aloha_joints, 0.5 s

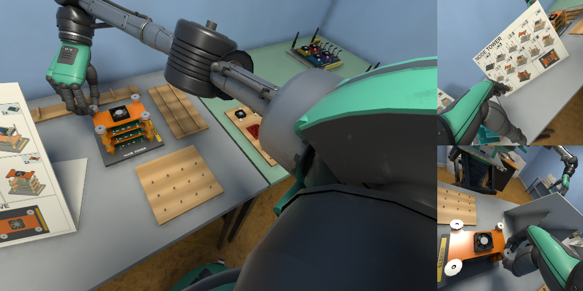R joints 86 14 -61 30 99 -107 -108, 583 -143 120, -2 2 -100, -60 80 3, 17, tips 15 31 124, 24 64 125, 6 63 125, -10 41 65, -21 39 59. L joints 59 116 -50 126 115 -48 -17, 383 372 213, 0 0 -100, -88 48 0, 96, tips 15 12 123, 21 -106 124, 4 -106 125, -13 -107 122, -28 -104 102. Torso joints 238. Base. Head -46 46. Camera 112 -57 484, 38 -50 -78, -71 -70 9
[1.027, 2.022, -0.879, 2.208, 2.015, -0.838, -0.304, 1.00, 0.015, 0.012, 0.123, 0.021, -0.106, 0.124, 0.004, -0.106, 0.125, -0.013, -0.107, 0.122, -0.028, -0.104, 0.102, 1.502, 0.245, -1.073, 0.520, 1.720, -1.866, -1.882, 0.18, 0.015, 0.031, 0.124, 0.024, 0.064, 0.125, 0.006, 0.063, 0.125, -0.010, 0.041, 0.065, -0.021, 0.039, 0.059, 0.238, 0.000, 0.000, 0.000, -0.799, 0.804]

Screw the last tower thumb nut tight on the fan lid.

[1.027, 2.022, -0.879, 2.207, 2.015, -0.838, -0.304, 1.00, 0.015, 0.012, 0.123, 0.021, -0.106, 0.124, 0.004, -0.106, 0.125, -0.013, -0.107, 0.122, -0.028, -0.104, 0.102, 1.288, 0.697, -1.043, 1.322, 1.695, -1.276, -0.863, 0.00, 0.016, 0.041, 0.121, 0.023, 0.059, 0.124, 0.006, 0.059, 0.123, -0.010, 0.041, 0.060, -0.021, 0.040, 0.054, 0.238, 0.000, 0.000, 0.000, -0.799, 0.804]
